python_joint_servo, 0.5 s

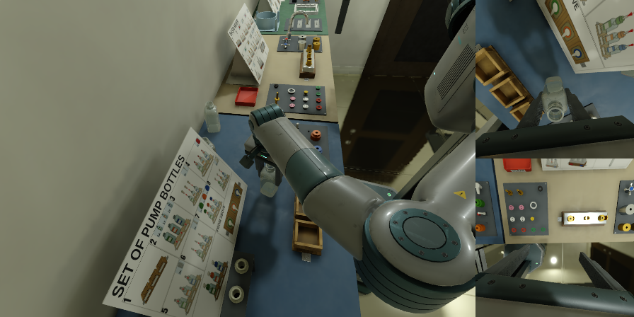R joints -17 127 19 125 -60 70 -139, 440 -381 277, 0 0 -100, 0 -100 0, 128. L joints 89 62 -99 112 -88 77 -54, 533 336 69, -3 -12 -99, 97 -23 0, 51. Torso joints 700. Base. Camera 441 742 662, 28 -58 -77, -93 -36 -7
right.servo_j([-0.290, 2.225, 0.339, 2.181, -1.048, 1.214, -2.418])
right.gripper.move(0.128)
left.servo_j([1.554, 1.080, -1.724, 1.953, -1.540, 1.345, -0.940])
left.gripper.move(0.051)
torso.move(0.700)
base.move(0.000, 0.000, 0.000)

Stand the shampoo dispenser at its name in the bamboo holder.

left.servo_j([1.628, 1.098, -1.671, 2.053, -1.462, 1.461, -1.159])
left.gripper.move(0.042)
